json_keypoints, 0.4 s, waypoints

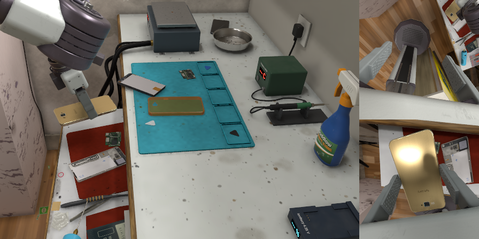R 465 -211 109, 25 -12 -96, -42 -91 1, 77. L 308 -32 447, 0 0 -100, 0 -100 0, 104. Camera -53 -856 676, 66 45 -60, 59 -81 5
{"right": {"points": [434.9, -195.9, 224.5, 485.5, -166.7, 108.9, 444.8, -254.9, 109.7]}, "left": {"points": [308.0, -32.1, 567.1, 307.7, -93.8, 447.0, 307.6, 30.2, 447.3]}}

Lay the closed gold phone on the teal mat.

{"right": {"points": [496.5, -335.8, 226.7, 547.5, -318.2, 110.3, 493.0, -390.8, 110.9]}, "left": {"points": [308.1, -32.3, 567.1, 307.6, -94.0, 447.0, 307.5, 30.0, 447.3]}}
